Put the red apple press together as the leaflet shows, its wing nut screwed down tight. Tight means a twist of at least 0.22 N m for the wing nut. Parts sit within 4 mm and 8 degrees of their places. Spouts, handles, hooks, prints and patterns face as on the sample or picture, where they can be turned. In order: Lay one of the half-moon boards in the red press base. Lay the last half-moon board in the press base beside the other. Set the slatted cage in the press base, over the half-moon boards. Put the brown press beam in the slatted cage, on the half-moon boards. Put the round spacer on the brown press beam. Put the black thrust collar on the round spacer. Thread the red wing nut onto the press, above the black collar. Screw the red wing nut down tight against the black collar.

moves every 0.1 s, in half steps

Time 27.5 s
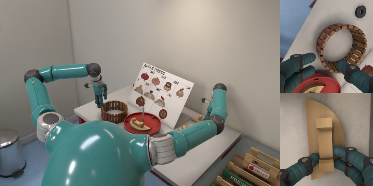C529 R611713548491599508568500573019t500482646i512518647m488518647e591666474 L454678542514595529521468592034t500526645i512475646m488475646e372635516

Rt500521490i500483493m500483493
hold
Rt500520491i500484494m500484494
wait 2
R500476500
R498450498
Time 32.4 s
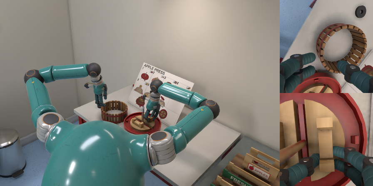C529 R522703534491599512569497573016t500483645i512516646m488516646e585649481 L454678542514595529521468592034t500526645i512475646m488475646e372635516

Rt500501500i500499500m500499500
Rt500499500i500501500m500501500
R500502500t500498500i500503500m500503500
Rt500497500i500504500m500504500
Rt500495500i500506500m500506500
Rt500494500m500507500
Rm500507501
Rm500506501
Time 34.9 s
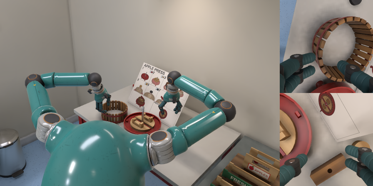C529 R551686530502598519598494520059t500461645i512538646m488538646e596640462 L456692546518593533544462581034t500526645i512475646m488475646e371642518

R608504494510568501500 L500500500
R608506494512568503500
R610506494514568502500
R608506494517566504500
R608506492517562504500
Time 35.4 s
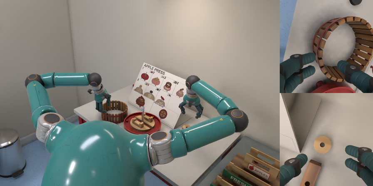C529 R580688529514596526591498458059t500461645i512538646m488538646e603640446 L456692546518593533544462581034t500526645i512475646m488475646e371642518

R602504492515552504500
R590500494512542503500
R570498496510530501500
R544498497506518501500
R522500500504508502500
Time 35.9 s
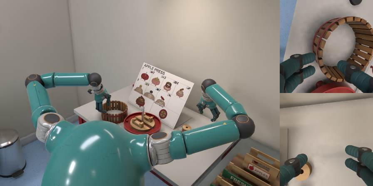C529 R602688527521593530570507429059t500461645i512538646m488538646e604639437 L456692546518593533544462581034t500526645i512475646m488475646e371642518

R508500499
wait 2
R500500500
hold
L500510500
L502530502
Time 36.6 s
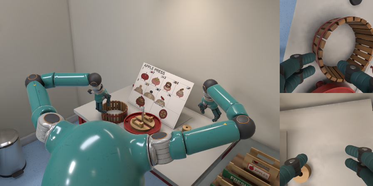C529 R603688527521593530570508429059t500461645i512538646m488538646e604639436 L456692546518593533544462581034t500526645i512475646m488475646e371642518

L502544502500500498500
L502548502
L500542500
L500534500
L500522500e504504502
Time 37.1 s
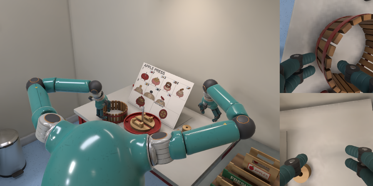C529 R603688527521593530570507429059t500461645i512538646m488538646e604639436 L456703546518593533544462582034t500526645i512475646m488475646e371648519

hold
hold
hold
L500500500t500495500i500504500m500504500
hold
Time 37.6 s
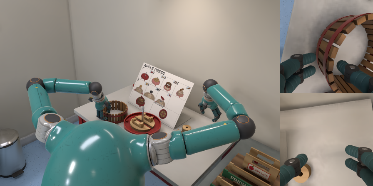C529 R603688527521593530570507429059t500461645i512538646m488538646e604639436 L457705546518592533544462581030t500524645i512477646m488476646e371648519

Lt500495500m500504500
Lt500495500i500504500m500504500
Lt500495500i500504500m500504500
Lt500495500i500504500m500504500
Lt500495500i500504500m500504500
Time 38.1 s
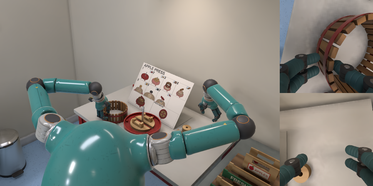C529 R603688527521593530570507429059t500461645i512538646m488538646e604639436 L457705546518592533544462581018t500517645i512482646m488482646e371648519

Lt500495500i500504500m500504500
Lt500501500i500504500m500504500
Li500504500m500504500
Lt500501499i500504500m500504500
Li500504500m500504500
Li500504500m500505500
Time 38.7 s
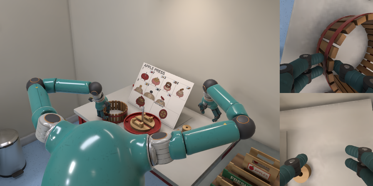C529 R603688527521593530570507429059t500461645i512538646m488538646e604639436 L457705546518592533544462581011t500517645i512488646m488488646e371648519

Li500504500m500505500
Li500504500m500505500
Lt500497499i500502499m500503499
Lt500487495i500508496m500508496
Lt500479490i500514493m500514492
Lt500478489i500515492m500516491
Li500515493m500517492
Lm500516493
hold
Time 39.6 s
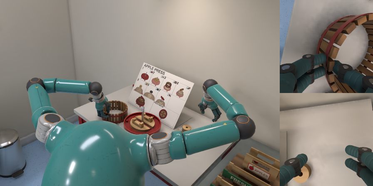C529 R603688527521593530570507429059t500461645i512538646m488538646e604639436 L457705546518593533544462582005t500514645i512492645m488493646e371648519

hold
L500476500
L500450500
L504422498502504500500
L507402495502506500500
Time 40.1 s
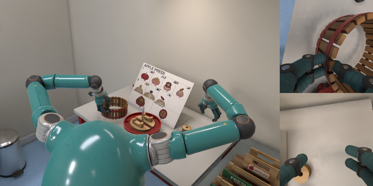C529 R603688527521593530570507429059t500461645i512538646m488538646e604639436 L457693546519593532545463581005t500515645i512492646m488493646e372644518

L513392492502506500500
L517392488500508500500e516454496
Re498494500 L522394483500508498500e520448496
L526396481502508498500
L532398476502508500500
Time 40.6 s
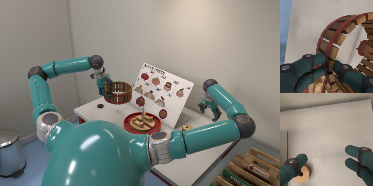C529 R603688527521593530570508429059t500461645i512538646m488538646e604638436 L463664542521593531551463577005t500515645i512492645m488493646e377631517

L537406470502508500500
L546408465502510498500
L554416460502510498500
L563432453502510500500e566454499
L570452446502508500500e568458496
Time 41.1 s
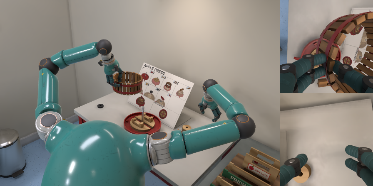C529 R603688527521593530570507429059t500461645i512538646m488538646e604639436 L477643530523593528558463573005t500515645i512492646m488493646e392619518

L574482443502508498500e566472499
L570512446502508498500e559488503
L563544451502506498500e553502508
L554568458502506498500e542516513
L537582472500506498500e524526515
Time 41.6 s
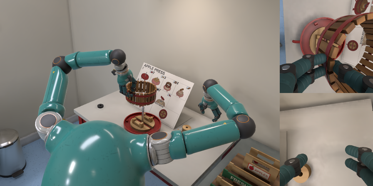C529 R603688527521593530570507429059t500461645i512538646m488538646e604638436 L493651518525593528562463569005t500515645i512492646m488493646e408617520

L520582484500506498500
L507576493
L502568496
L498566498
L498564498
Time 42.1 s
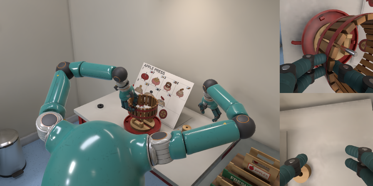C529 R603688527521593530570507429059t500461645i512538646m488538646e604639436 L496671516526593526564463568005t500515645i512492645m488493646e410626524

L500548500
L500530500
L500518500
L498516498
L500510500
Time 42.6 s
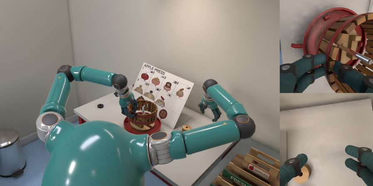C529 R603688527521593530570507429059t500461645i512538646m488538646e604639436 L496681516526593526564463568005t500515645i512492646m488493646e410631526

L500502500502500498500
hold
hold
L502514500504500498500
L502530500506500495500e504510502
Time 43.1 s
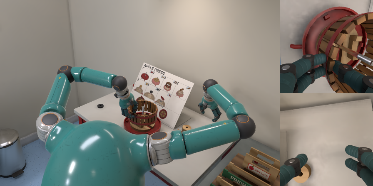C529 R603688527521593530570507429059t500461645i512538646m488538646e604639436 L496682516527592527563462567005t500515645i512492645m488493646e410632526

L502534500506500497500e502510504
L502528500506500497500e502510504
L500526500
L500522498
L500518500
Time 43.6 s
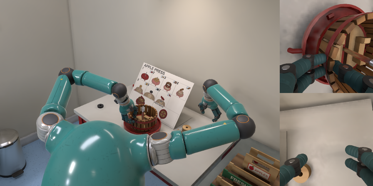C529 R603688527521593530570507429059t500461645i512538646m488538646e604639436 L496691516528591530563459566005t500515645i512492645m488493646e411636527

L500516500
L500514500
L500512498
hold
L500500500t500478489
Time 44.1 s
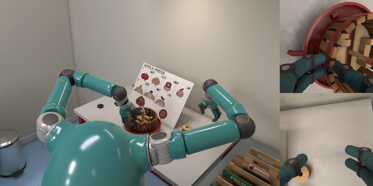C529 R603688527521593530570507429059t500461645i512538646m488538646e604639436 L496695516528591530563459566005t500515645i512492645m488493646e411638528

hold
hold
L500500500500500500500t500488495i500507497m500508496
Lt500500499i500501500m500501500
Lt500501500i500498500m500498500
Lt500503500i500497500m500497500
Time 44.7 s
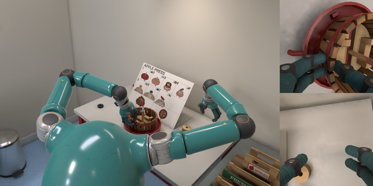C529 R603688527521593530570507429059t500461645i512538646m488538646e604639436 L496695516527592529563460567007t500516645i512492646m488492646e411638528

Lt500503500i500496500m500496500
Lt500505500i500492500m500490500
Li500492500
Lt500501500i500494500
Lt500499500i500496501
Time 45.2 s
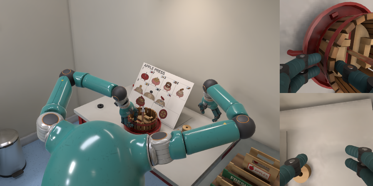C529 R603688527521593530570507429059t500461645i512538646m488538646e604639436 L496695516528591530563459566022t500522645i512484646m488483646e411638528

hold
hold
hold
R488502497494486497500 L500480500
R475506495487468495500 L498460502500496498500t500505500i500495500m500495500
R465506494481450494500 L494446505495482494500t500513500i500486500m500487500
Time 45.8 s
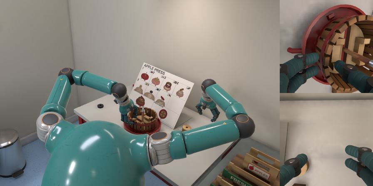C529 R599689526519594527580502440059t500461645i512538646m488538646e604639437 L496689516528591530560459568027t500523645i512479647m488479646e411636527

R461508490477436493500 L487444512489462491500i500487500
R457506491477428493500 L473454525484444486500
R459506491477426495500 L458470535482432482500e451484491
R461504492477426495500 L452486540480426480500
R461502494480424498500 L452494540481424478500
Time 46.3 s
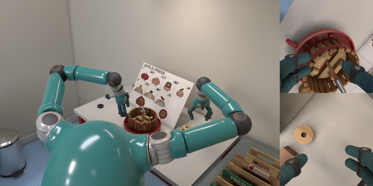C529 R588690524509598516599490505059t500461645i512538646m488538646e604640442 L487680524525592530506467594049t500533645i512467647m488468646e401631525

R463504494482424500500 L454504539482424480500
R465504494484424502500e494496519 L456504537484424480500
R467504492484424504500e494496519 L458506535484424480500
R467502494487422506500 L460508535484424480500
R467506494489422507500 L460510535483422478500
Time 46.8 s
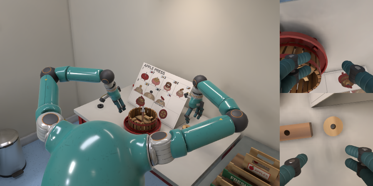C529 R578691521498600504571498570059t500461645i512538646m488538646e602640448 L475682534520593531437488577049t500533645i512467647m488468646e390634524

R467506494489424509500 L460510535485422478500e467506490
R465506492491424511500 L459510533486422479500e467504490
R467506492493422511500 L459510533488424479500e471504489
R465508492496422515500 L460510535487424477500e468504487
R465514492496424517500 L458512535487422477500
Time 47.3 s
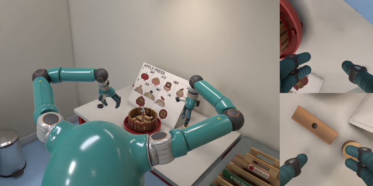C529 R569693519488599492507509599059t500461645i512538646m488538646e601643453 L464685543517593532402512515049t500533645i512467647m488468646e380636521

R465516492498424518500 L458510535489422477500
R467520492498424518500 L456512537490422479500
R467526490500426520500 L454512537490424479500
R471532489502430522500 L452512540489424477500
R479534490502444520500e499516508 L450510542492426479500
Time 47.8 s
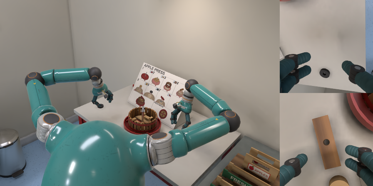C529 R560700516479596481441503581059t500461645i512538646m488538646e600648458 L451688554512594533422529445049t500533645i512467647m488468646e372639517

R487532491502462514500 L452508542494432481500
R493520495501480506500 L461504533496450486500
R498508498500494502500 L474502521497470490500
L489500509500486496500
hold
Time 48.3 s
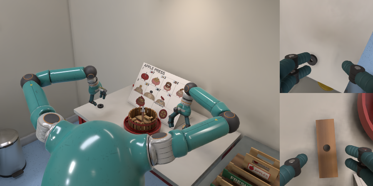C529 R558704515477595478431500573059t500461645i512538646m488538646e600650459 L444689560510594534447534422049t500533645i512467647m488468646e368640515

L500500500
L500500500
R498502500
R496518498500498500500
R494534497500494500500
R491542495
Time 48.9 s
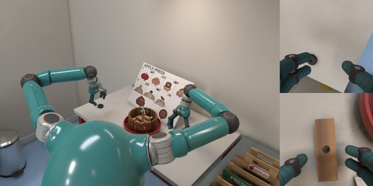C529 R558706515477595478431500572059t500461645i512538646m488538646e600651459 L444689560510594534447534422049t500533645i512467647m488468646e368640515

R491540491
R493534491
R495526494
R496514496
hold
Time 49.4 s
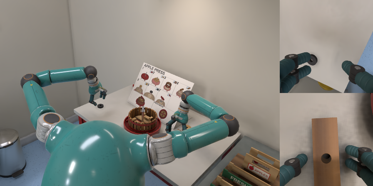C529 R556715513478595478430500571059t500461645i512538646m488538646e600654459 L444689560510594534447534422049t500533645i512467647m488468646e368640515

R500500500
Rt500504500i500496500m500496500
Rt500512500i500488500m500488500
Rt500512500
Rt500512500i500488500m500488500
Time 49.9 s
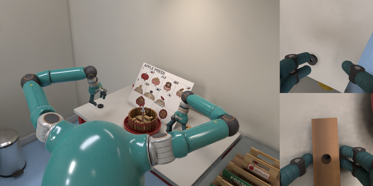C529 R556715513478595478430500571039t500472645i512528646m488528646e601654459 L444689560510594534447534422049t500533645i512467647m488468646e368640515

Rt500503500i500498500m500498500
Rt500509497i500493498m500493498
Rt500518493i500487496m500487496
Rt500523491i500483494m500483494
Rt500521492i500483495m500483495
